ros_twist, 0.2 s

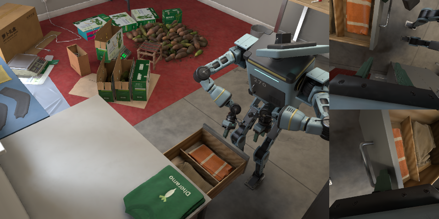R 424 -25 118, 54 18 -82, 84 -1 55, 0. L 387 178 276, 0 0 -100, -100 2 0, 60. Base. Camera 1590 682 1558, -49 -55 -68, -76 65 2

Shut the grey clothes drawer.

right_twist: {linear: {x: 0.097, y: -0.001, z: -0.003}, angular: {x: -0.03, y: -0.18, z: -0.01}}
right_gripper: {position: 0.000}
left_twist: {linear: {x: 0.000, y: 0.000, z: 0.000}, angular: {x: 0.00, y: 0.00, z: 0.00}}
left_gripper: {position: 0.060}
cmd_vel: {linear: {x: 0.000, y: 0.000}, angular: {z: 0.00}}
